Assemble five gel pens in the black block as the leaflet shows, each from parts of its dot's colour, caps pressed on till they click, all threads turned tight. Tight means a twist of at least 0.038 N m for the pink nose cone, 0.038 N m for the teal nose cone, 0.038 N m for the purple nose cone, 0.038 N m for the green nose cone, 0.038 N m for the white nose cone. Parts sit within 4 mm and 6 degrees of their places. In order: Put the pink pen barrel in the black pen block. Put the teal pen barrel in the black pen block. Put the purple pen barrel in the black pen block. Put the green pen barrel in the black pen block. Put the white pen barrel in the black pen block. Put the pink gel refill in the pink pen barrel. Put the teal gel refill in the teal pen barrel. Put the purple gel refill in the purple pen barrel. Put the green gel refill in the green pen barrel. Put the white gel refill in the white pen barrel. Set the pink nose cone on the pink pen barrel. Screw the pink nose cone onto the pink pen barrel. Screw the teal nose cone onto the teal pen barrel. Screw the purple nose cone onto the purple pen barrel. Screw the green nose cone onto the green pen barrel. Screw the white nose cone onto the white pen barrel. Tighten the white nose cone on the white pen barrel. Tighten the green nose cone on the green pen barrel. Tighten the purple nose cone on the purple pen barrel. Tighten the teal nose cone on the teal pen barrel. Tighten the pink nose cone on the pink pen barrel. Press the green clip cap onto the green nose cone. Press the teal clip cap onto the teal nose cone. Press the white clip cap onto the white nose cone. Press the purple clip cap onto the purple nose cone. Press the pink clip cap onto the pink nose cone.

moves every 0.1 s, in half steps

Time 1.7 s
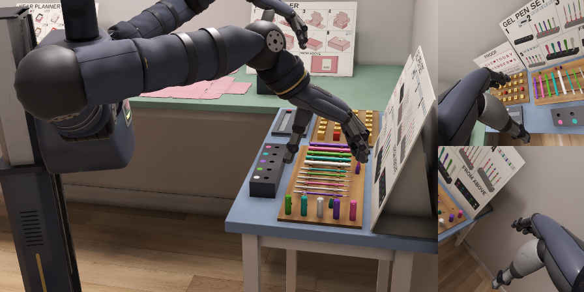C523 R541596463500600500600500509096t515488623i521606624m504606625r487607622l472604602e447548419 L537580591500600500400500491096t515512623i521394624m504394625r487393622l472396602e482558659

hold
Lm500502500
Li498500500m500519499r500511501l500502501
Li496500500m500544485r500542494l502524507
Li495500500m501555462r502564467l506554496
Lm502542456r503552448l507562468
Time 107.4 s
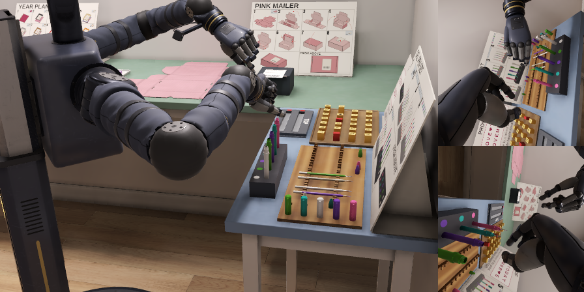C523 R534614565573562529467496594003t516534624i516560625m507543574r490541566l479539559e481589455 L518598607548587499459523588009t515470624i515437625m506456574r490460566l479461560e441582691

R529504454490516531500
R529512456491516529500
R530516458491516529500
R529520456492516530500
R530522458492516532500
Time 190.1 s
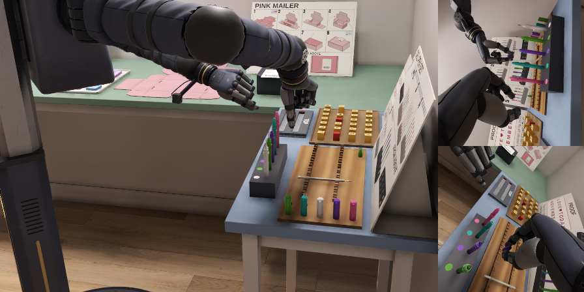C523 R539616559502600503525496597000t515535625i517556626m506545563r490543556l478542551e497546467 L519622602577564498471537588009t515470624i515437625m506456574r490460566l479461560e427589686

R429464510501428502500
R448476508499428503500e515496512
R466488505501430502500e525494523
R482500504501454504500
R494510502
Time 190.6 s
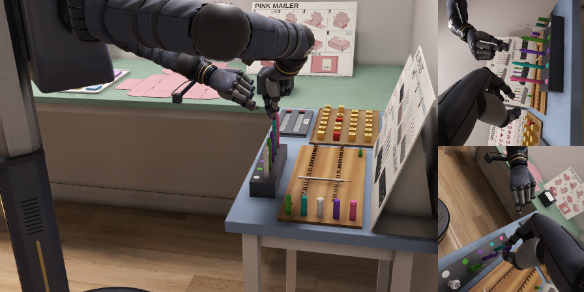C523 R528612560499600505472496596000t515535625i517556626m506545563r490543556l478542551e500545470 L519622602576564498471537588009t515470624i515437625m506456574r490460566l479461560e426589686

R497514499
R497510499500500500500
hold
hold
R503502501503500501500
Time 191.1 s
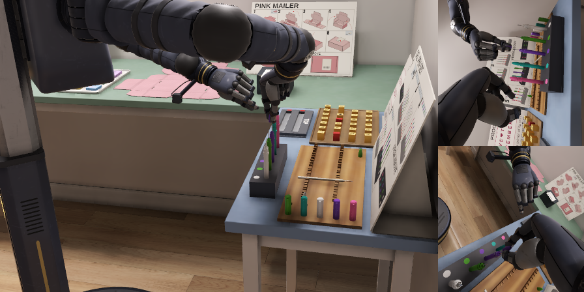C523 R528614560499600505471495596000t515535625i517556626m506545563r490543556l478542551e500545470 L519622602577564498471537588009t515470624i515437625m506456574r490460566l479461560e426589686

R503502501505500502500t503514496i502486495
R502502499505500502500t503515495i502485494
R502502499505500502500
R503508501
R501514502
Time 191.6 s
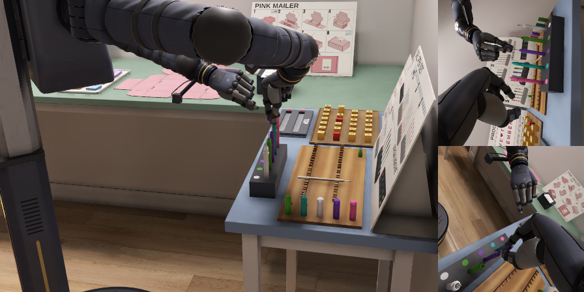C523 R529616560497600509471491595000t516536625i517555626m506545562r490543556l478542551e500546470 L519622602577564498471537588009t515470624i515437625m506456574r490460566l479461560e426589686

R498520501
R499524498
R500520500
R500516500
R500510500
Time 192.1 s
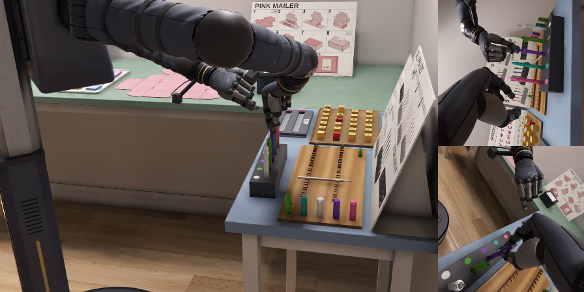C523 R529621560497600509471491595000t516536625i517555626m506545562r490543556l478542551e501548471 L519622602577564498471537588009t515470624i515437625m506456574r490460566l479461560e426589686

R498508501
R498506501
R500504500501504502500
R500504500500524500500
R499504498500544500500
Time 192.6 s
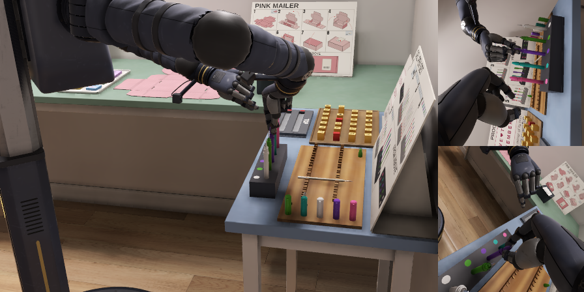C523 R529622561498600509479491597000t516536625i517555626m506545562r490543556l478542551e500548470 L519622602577564498471537588009t515470624i515437625m506456574r490460566l479461560e426589686

R499502496500552500500
R499502498500552500500
R500504500500552500500
R500504500500550500500
R500502500500548500500
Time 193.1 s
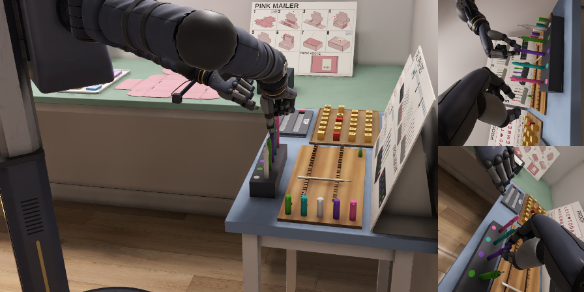C523 R529622560502600508530491595000t515536625i517555626m506545562r490543556l478542551e494547465 L519622602577564498471537588009t515470624i515437625m506456574r490460566l479461560e426589686

R499504498500548500500
R499504498500548500500
R499504498500554500500
R500504500499560498500
R500502500499564498500
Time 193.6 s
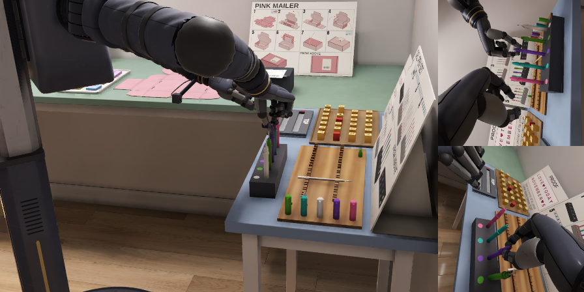C523 R529622560506600506572491568000t515536625i517556626m506545562r490543556l478542551e494549464 L519622602577564498471537588009t515470624i515437625m506456574r490460566l479461560e426589686

R500502500500576500500e538516536
R502504499500588500500
R503502501499596498500
R501502502499598498500t504514495e570534598
R498504501497598499500
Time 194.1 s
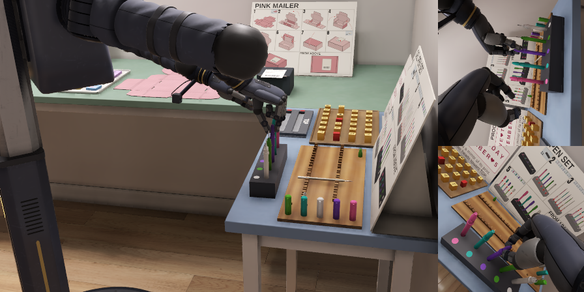C523 R529622560509600500599491491000t516536624i517555626m506545562r490543556l478542551e508556481 L519622602577564498471537588009t515470624i515437625m506456574r490460566l479461560e426589686

R497504499497596499500
R498502501498568501500e531526570
R500502500498530501500
hold
hold
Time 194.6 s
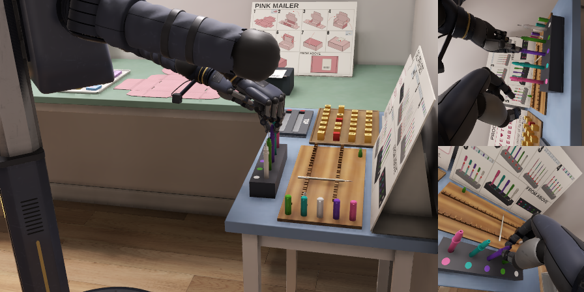C523 R529622560509600496588491453000t516536624i517555626m506545562r490543556l478542551e515561496 L519622602577564498471537588009t515470624i515437625m506456574r490460566l479461560e426589686

hold
R500502500
Rt502511497i501488496
Rt501504499i500495499
Rt500499500i500501500
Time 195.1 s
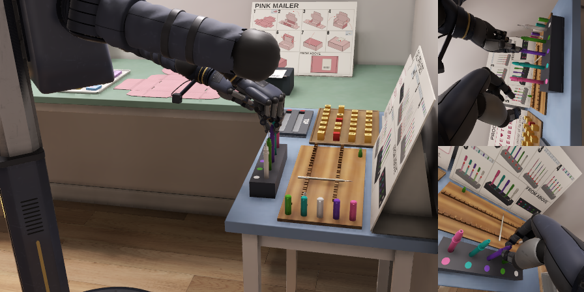C523 R529622560509600496588490453000t516535625i517556627m506545562r490543556l478542551e515561496 L519622602577564498471537588009t515470624i515437625m506456574r490460566l479461560e426589686

Rt500498500i500502500
Rt500497500i500503500
Rt500496500i500504500
Rt500494500i499507499m500500502r500498503l500500502
Rt499497500i499505499m500499507r500498506l500499503
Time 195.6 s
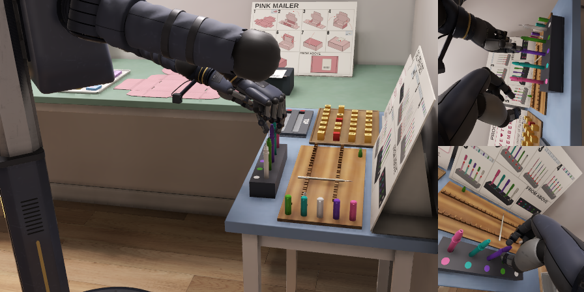C523 R529622560509600496588490453009t516529625i516562626m506545564r490541557l478542552e515561496 L519622602577564498471537588009t515470624i515437625m506456574r490460566l479461560e426589686

Rm500499505r500498506l501497504
Ri499501500m500499507r500500503l501498505
R500498500m500500505r500500502l500500503
R500488500500498500500m500500505r500500502l500500503
R503474501501496502500
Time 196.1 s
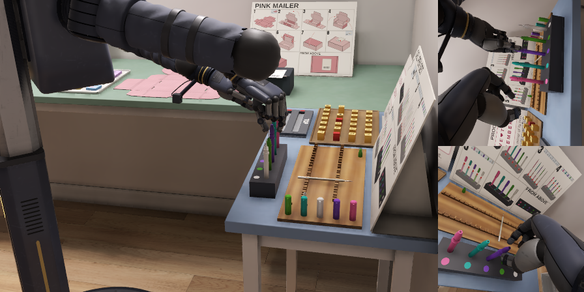C523 R529620560508600496588491454009t515529625i515564626m507544573r490540563l478539558e515561496 L519622602577564498471537588009t515470624i515437625m506456574r490460566l479461560e426589686

R517458505501496502500m500500502r500500502l501499502
R533448510501496502500r500500502
R557470518501494502500
R579500526501494502500e508488516
R588522529501494502500e510496524
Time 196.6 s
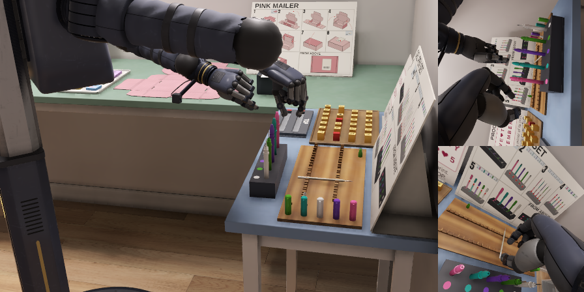C523 R543614564506600497590493458009t515529625i515564626m507543574r490540565l479539559e516556496 L519622602577564498471537588009t515470624i515437625m506456574r490460566l479461560e426589686

R588534529501494502500e510506528
R586540527e509514533
R583542526502496499500e509512533
R581546527503494501500
R581548527503494501500
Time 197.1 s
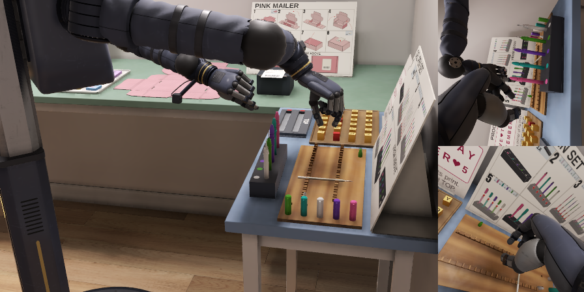C523 R566625572504600498592496462009t515529625i515564626m507543574r490540565l479539559e518559505 L519622602577564498471537588009t515470624i515437625m506456574r490460566l479461560e426589686

R579552528502494499500
R579552526500494500500
R571550522500494500500
R562546521502494499500e501518552
R543538515502496499500
